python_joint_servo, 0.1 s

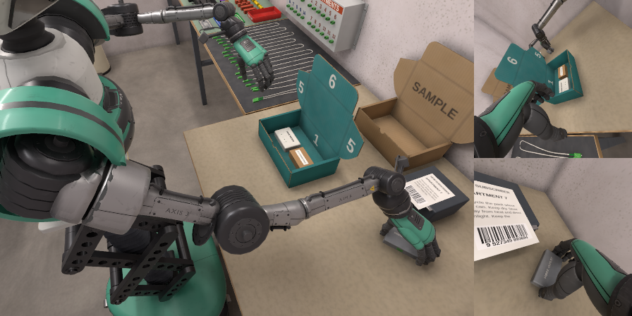R joints 51 16 -20 41 -10 -67 65, 656 -382 16, 3 -4 -100, 56 -83 5, 76, tips 15 0 124, 21 90 125, 4 91 125, -13 89 122, -27 87 109. L joints 48 61 -46 105 90 -61 -42, 485 195 166, 16 -1 -99, -33 94 -6, 75, tips 15 -2 125, 21 -92 126, 4 -92 126, -13 -92 122, -27 -93 108. Torso joints 341. Base. Camera 189 -517 693, 20 62 -76, 94 -34 -4
right.servo_j([0.895, 0.273, -0.357, 0.721, -0.175, -1.175, 1.139])
right.gripper.move(0.076)
right.move_thumb(0.015, 0.000, 0.124)
right.move_index(0.021, 0.090, 0.125)
right.move_middle(0.004, 0.091, 0.125)
right.move_ring(-0.013, 0.089, 0.122)
right.move_little(-0.027, 0.087, 0.109)
left.servo_j([0.836, 1.062, -0.807, 1.840, 1.577, -1.064, -0.727])
left.gripper.move(0.075)
left.move_thumb(0.015, -0.002, 0.125)
left.move_index(0.021, -0.092, 0.126)
left.move_middle(0.004, -0.092, 0.126)
left.move_ring(-0.013, -0.092, 0.122)
left.move_little(-0.027, -0.093, 0.108)
torso.move(0.341)
base.move(0.000, 0.000, 0.000)

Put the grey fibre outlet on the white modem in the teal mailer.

right.servo_j([0.880, 0.296, -0.344, 0.829, -0.164, -1.256, 1.106])
right.gripper.move(0.061)
right.move_thumb(0.015, 0.015, 0.125)
right.move_index(0.021, 0.084, 0.125)
right.move_middle(0.004, 0.087, 0.125)
right.move_ring(-0.013, 0.088, 0.122)
left.servo_j([0.835, 1.064, -0.806, 1.842, 1.578, -1.063, -0.727])
left.move_little(-0.027, -0.093, 0.107)
